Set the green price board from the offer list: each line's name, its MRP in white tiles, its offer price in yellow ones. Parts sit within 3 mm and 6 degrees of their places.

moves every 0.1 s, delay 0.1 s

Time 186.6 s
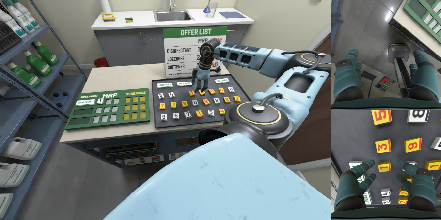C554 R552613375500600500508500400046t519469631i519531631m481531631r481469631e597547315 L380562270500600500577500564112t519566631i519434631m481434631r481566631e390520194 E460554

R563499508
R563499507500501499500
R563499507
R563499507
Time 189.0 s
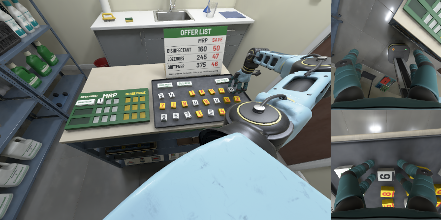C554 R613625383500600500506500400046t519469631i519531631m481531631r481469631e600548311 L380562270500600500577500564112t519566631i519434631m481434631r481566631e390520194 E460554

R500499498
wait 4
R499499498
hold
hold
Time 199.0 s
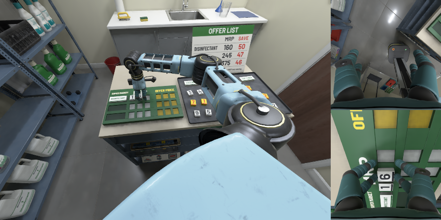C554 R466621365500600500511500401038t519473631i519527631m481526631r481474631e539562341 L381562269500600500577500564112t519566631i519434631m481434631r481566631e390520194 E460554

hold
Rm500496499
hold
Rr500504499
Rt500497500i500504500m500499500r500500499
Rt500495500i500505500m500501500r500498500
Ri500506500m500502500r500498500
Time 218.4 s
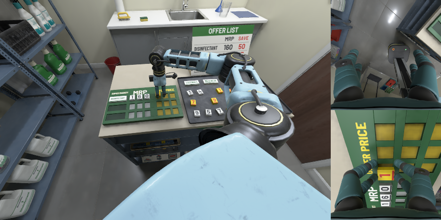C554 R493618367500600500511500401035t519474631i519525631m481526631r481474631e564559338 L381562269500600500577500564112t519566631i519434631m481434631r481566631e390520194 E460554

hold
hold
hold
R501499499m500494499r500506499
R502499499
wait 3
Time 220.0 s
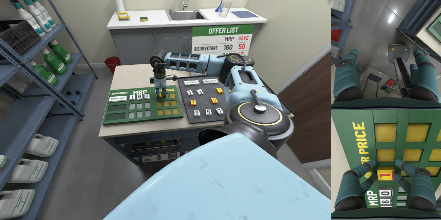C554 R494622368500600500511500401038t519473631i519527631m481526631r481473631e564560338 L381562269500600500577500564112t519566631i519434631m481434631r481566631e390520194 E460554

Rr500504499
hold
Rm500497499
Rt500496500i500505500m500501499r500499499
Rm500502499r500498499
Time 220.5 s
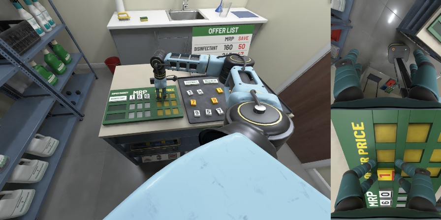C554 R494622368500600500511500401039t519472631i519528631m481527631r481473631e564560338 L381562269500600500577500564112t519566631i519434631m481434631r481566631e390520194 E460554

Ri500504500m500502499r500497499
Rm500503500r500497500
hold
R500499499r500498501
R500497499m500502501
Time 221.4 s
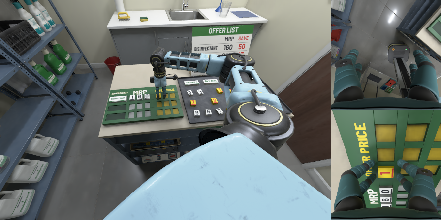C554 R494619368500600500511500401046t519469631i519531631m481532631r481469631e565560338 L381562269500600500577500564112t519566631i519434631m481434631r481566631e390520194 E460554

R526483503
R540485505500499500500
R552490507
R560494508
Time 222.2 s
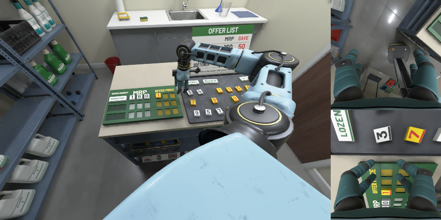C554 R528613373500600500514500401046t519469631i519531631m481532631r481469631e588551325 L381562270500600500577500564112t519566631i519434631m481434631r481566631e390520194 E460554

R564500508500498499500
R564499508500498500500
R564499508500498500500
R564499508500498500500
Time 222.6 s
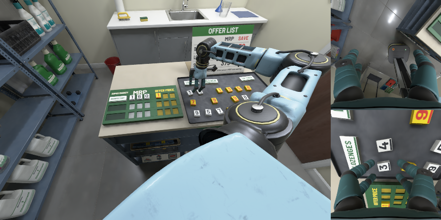C554 R548613375499600500516500401046t519469631i519531631m481532631r481469631e595548317 L380562270500600500577500564112t519566631i519434631m481434631r481566631e390520194 E460554

R564499508500498499500e513495482
R564500508
R563501508501498499500
R563503508
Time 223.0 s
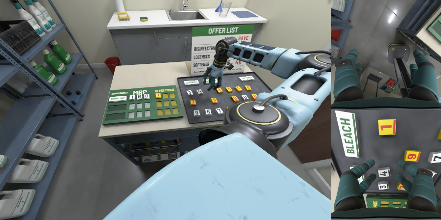C554 R571613379500600499518499402046t519469631i519531631m481532631r481469631e600545310 L380562270500600500577500564112t519566631i519434631m481434631r481566631e390520194 E460554

R558508507
R549513506500499499500
R534516504
R520517502
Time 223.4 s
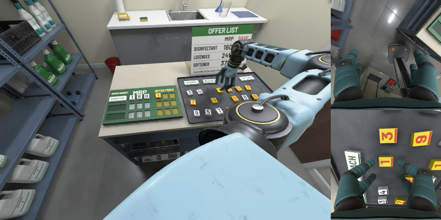C554 R592617382500600499520499402046t519469631i519531631m481532631r481469631e601544308 L380562270500600500577500564112t519566631i519434631m481434631r481566631e390520195 E460554

R508512500
hold
hold
hold
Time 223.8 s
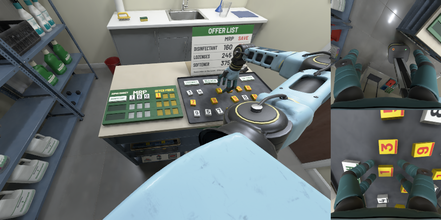C554 R594620382500600500520500402046t519469631i519531631m481532631r481469631e601545308 L380562270500600500577500564112t519566631i519434631m481434631r481566631e390520194 E460554

R500499499
hold
R500501499
R500504499
R500508499
R500512499
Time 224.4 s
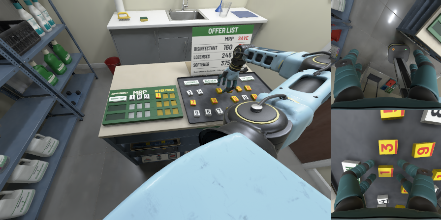C554 R594621382500600500520500402046t519469631i519531631m481532631r481469631e601545309 L380562270500600500577500564112t519566631i519434631m481434631r481566631e390520194 E460554

R500512499
hold
hold
hold
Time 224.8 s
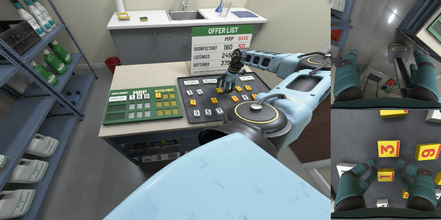C554 R594625382500600500520500402046t519469631i519531631m481532631r481469631e600545310 L380562270500600500577500564112t519566631i519434631m481434631r481566631e390520194 E460554

hold
hold
hold
R499499499
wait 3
Rt500505500i500495500m500495500r500505500
hold
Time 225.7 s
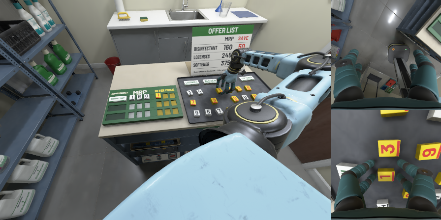C554 R594625382500600500520500402046t519469631i519531631m481532631r481469631e600545310 L380562270500600500577500564112t519566631i519434631m481434631r481566631e390520194 E460554

Rm500495500r500505500
Rt500504499i500495499m500494499r500506499
R500497498t500509497i500486496m500485496r500514496
R499490498t500501500i500499500m500498500r500501500
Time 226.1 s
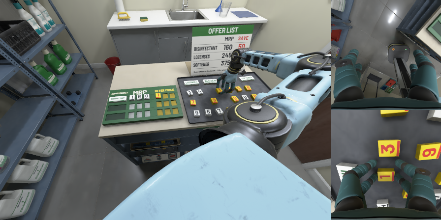C554 R594625382500600500520500402034t519475631i519525630m481527631r481474631e600545310 L380562270500600500577500564112t519566631i519434631m481434631r481566631e390520194 E460554

R497481498t500497501
R486472497500501500500i500506502
R473468494r500502500e504500493
R455474491500501500500
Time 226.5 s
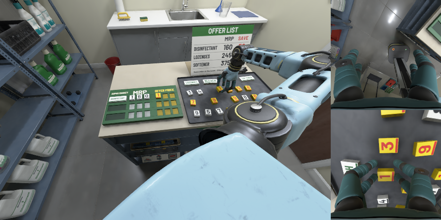C554 R592620382500600500519500402033t519475631i519524630m481527631r481473631e601544308 L380562270500600500577500564112t519566631i519434631m481434631r481566631e390520194 E460554

R444482490500501500500m500497499
R437491489500502500500r500503500
R434496489500502501500
R434499488500502501500m500497499
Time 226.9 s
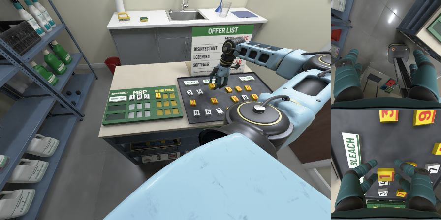C554 R574613379501600500518500402035t519474631i519525631m481527631r481473631e601545309 L380562270500600500577500564112t519566631i519434631m481434631r481566631e390520195 E460554

R434500488500502501500
R434500488500502501500r500504499
R434499488500502501500m500496500
R434499488500502501500
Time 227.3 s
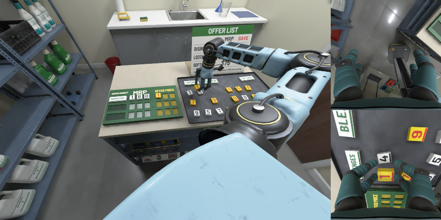C554 R548613375501600500515500401035t519474631i519525631m481526631r481473632e595548317 L380562270500600500577500564112t519566631i519434631m481434631r481566631e390520194 E460554

R434499488500502501500r500504499
R435500489500502501500
R435501489500502500500r500505499
R440504489
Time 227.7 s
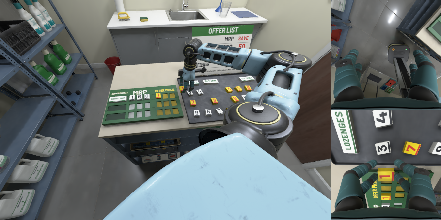C554 R528613372500600500513500401035t519474631i519525631m481527632r481474631e588552325 L380562270500600500577500564112t519566631i519434631m481434631r481566631e390520194 E460554

R446507490500501501500m500495499
R460511492r500505498e472508516
R474513494
R488509497
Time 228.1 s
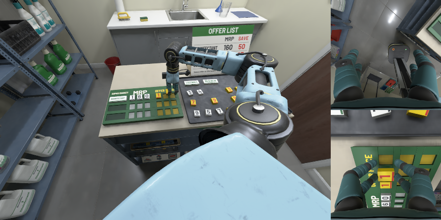C554 R507616369500600500511500401035t519474631i519525631m481527632r481474631e575557334 L381562269500600500577500564112t519566631i519434631m481434631r481566631e390520194 E460554

Rm500494498
Rr500505499
R501500499500500500500
hold
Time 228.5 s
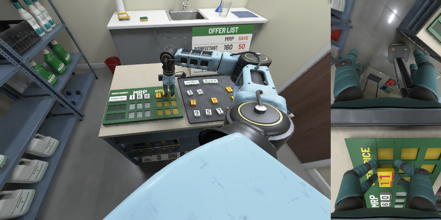C554 R505618369500600500511500401035t519474631i519525631m481526631r481474631e573557334 L381562269500600500577500564112t519566631i519434631m481434631r481566631e390520194 E460554

Rt500499500i500502500m500496499r500504500
R501504499
R502508500500501500500t500499500
R503508500
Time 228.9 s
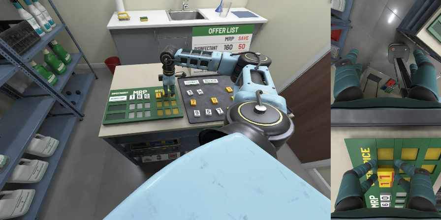C554 R505618369500600500511500401037t519474631i519526631m481526631r481473631e574557334 L381562270500600500577500564112t519566631i519434631m481434631r481566631e390520194 E460554

R502506500m500497499r500504499
R501505499
R500506499
hold
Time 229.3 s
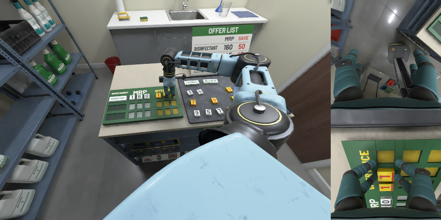C554 R506621369500600500510500401038t519473631i519527631m481527631r481474631e573558334 L381562270500600500577500564112t519566631i519434631m481434631r481566631e390520194 E460554

hold
Rr500503499
R501500499m500497500
hold
hold
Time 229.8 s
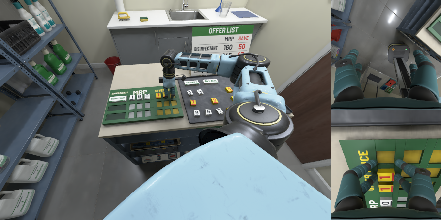C554 R506622369500600500510500401038t519473631i519527631m481527631r481474631e573558334 L381562270500600500577500564112t519566631i519434631m481434631r481566631e390520194 E460554

R500500499r500502500
R499500499
hold
hold
hold
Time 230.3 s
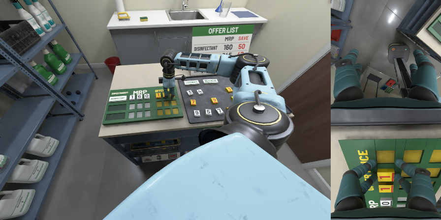C554 R505622369500600500510500401038t519473631i519527631m481527631r481473631e573558334 L381562270500600500577500564112t519566631i519434631m481434631r481566631e390520194 E460554

Rm500498500
Rt500496500i500504500m500503500r500497500
hold
Rm500504500r500496500
Rt500498500
hold
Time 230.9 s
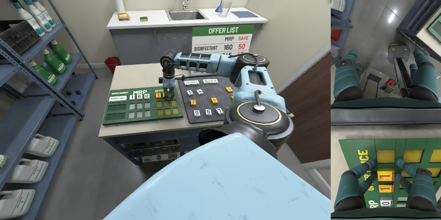C554 R505622369500600500510500401045t519469631i519530631m481530631r481470631e573558334 L381562270500600500577500564112t519566631i519434631m481434631r481566631e390520194 E460554

R500498499
R500495499
R500490499
R503485498
R507482498
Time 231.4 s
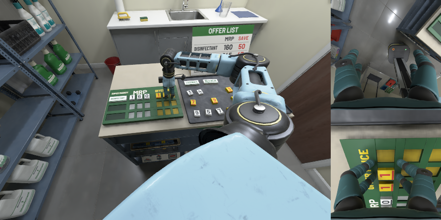C554 R505620369500600500510500401046t519469631i519531631m481531631r481469631e573557334 L381562269500600500577500564112t519566631i519434631m481434631r481566631e390520194 E460554

R517481496
R531483495
R545487492
R555492491
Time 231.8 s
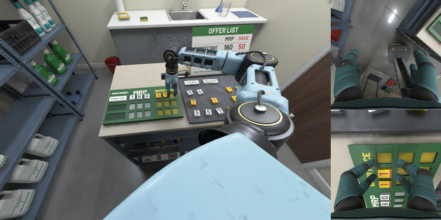C554 R512614368500600500510500401046t519469631i519531631m481531631r481469631e582554330 L381562269500600500577500564112t519566631i519434631m481434631r481566631e390520194 E460554

R560495490
R562497490
R563499489
R563500489499499499500
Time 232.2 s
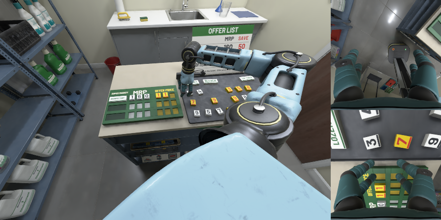C554 R533612365500600500510500401046t519469631i519531631m481531631r481469631e596548317 L381562270500600500577500564112t519566631i519434631m481434631r481566631e390520194 E460554

R563499489
R563499490e524486458
R563499490500499500500
R563500489
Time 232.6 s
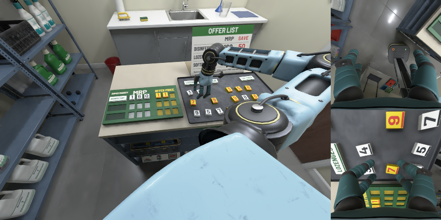C554 R552612362500600500511500401046t519469631i519531631m481531631r481469631e603543306 L380562270500600500577500564112t519566631i519434631m481434631r481566631e390520195 E460554

R562499489
R562499489
R562499490e507494470
R563499490500499499500e506497471
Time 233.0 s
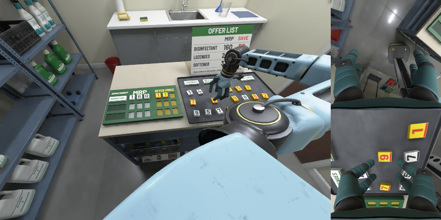C554 R574613358499600500512500401046t519469631i519531631m481531631r481469631e608539292 L380562270500600500577500564112t519566631i519434631m481434631r481566631e390520195 E460554

R563499490
R563500489
R562499489
R562499489
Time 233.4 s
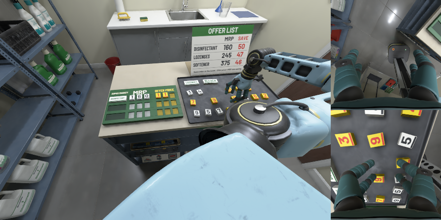C554 R599613354499600500513500401046t519469631i519531631m481531631r481469631e609537280 L380562270500600500577500564112t519566631i519434631m481434631r481566631e390520195 E460554

R562499490e502505490
R563499490500499499500
R563501489
R563502489
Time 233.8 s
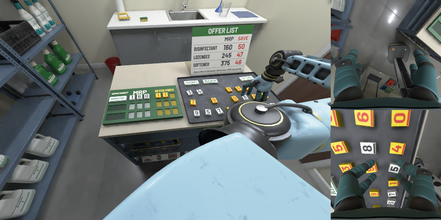C554 R619613352499600500513500401046t519469631i519531631m481531631r481469631e610539278 L380562270500600500577500564112t519566631i519434631m481434631r481566631e390520195 E460554

R559506490
R553510491
R541515493
R526517496
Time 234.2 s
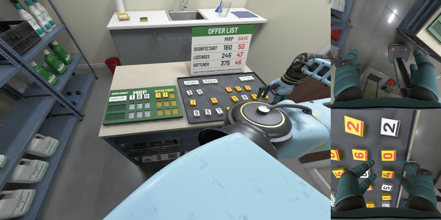C554 R640615348499600500514500401046t519469631i519531631m481531631r481469631e610542280 L380562270500600500577500564112t519566631i519434631m481434631r481566631e389520195 E460554

R513515498
hold
hold
hold
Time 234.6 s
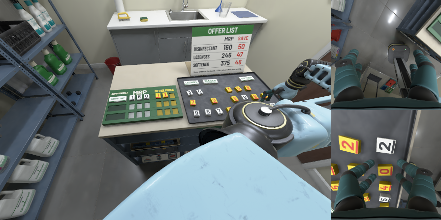C554 R647620347500600500514500401046t519469631i519531631m481531631r481469631e610545283 L380562270500600500577500564112t519566631i519434631m481434631r481566631e389520195 E460554

hold
hold
R500504500e500506500
R501508501
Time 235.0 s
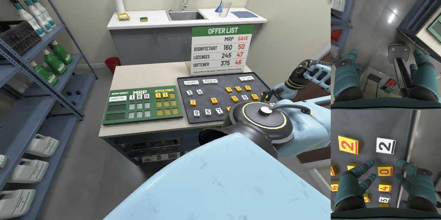C554 R647621347500600500514500401046t519469631i519531631m481531631r481469631e610545283 L380562270500600500577500564112t519566631i519434631m481434631r481566631e389520195 E460554

R501512501
R500513500
R500510499
hold
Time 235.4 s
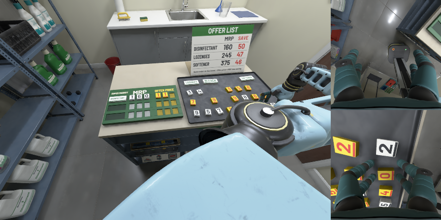C554 R647624348500600500514500401046t519469631i519531631m481531631r481469631e610547284 L380562270500600500577500564112t519566631i519434631m481434631r481566631e390520195 E460554

hold
hold
Rt500505500i500495500m500495500r500505500
hold
Rt500505500
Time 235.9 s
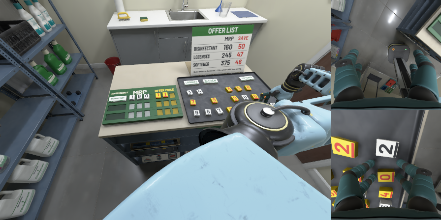C554 R647625348500600500514500401042t519471631i519529631m481529631r481471631e610547285 L380562270500600500577500564112t519566631i519434631m481434631r481566631e390520195 E460554

Rt500508498i500488497m500488497r500512497
R500498498t500515496i500477493m500477493r500523493
R499491498t500499500i500501500m500499500r500501500
R497481499
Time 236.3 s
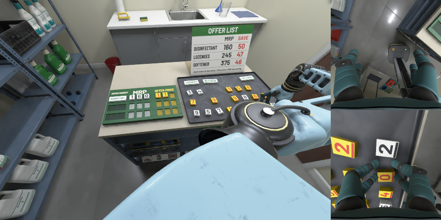C554 R647624348500600500514500401015t519483629i519513628m481526631r481474631e610547284 L380562270500600500577500564112t519566631i519434631m481434631r481566631e390520195 E460554

R487472501
R474468503t500497501i500506502r500501500
R458473505m500498500r500502500
R446481507e500488488
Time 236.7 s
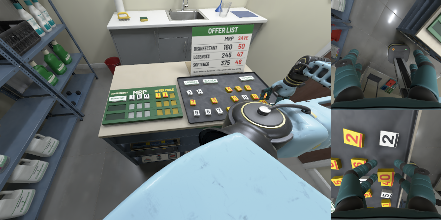C554 R642616349501600500514500401034t519474631i519525631m481527631r481473631e610543282 L380562270500600500577500564112t519566631i519434631m481434631r481566631e389520195 E460554

R439490509500501501500m500497500
R435496510r500503500
R435499510
R435500509m500497499
